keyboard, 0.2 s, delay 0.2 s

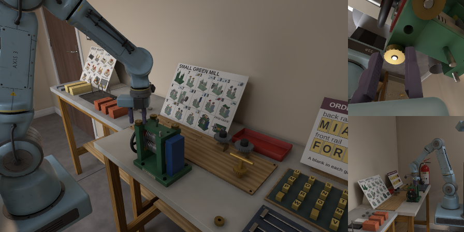R -113 337 693, -1 100 1, 100 1 -6, 32. Base. Camera 1369, 0 42 91, 100 1 0

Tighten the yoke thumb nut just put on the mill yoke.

> a3 w5 q23
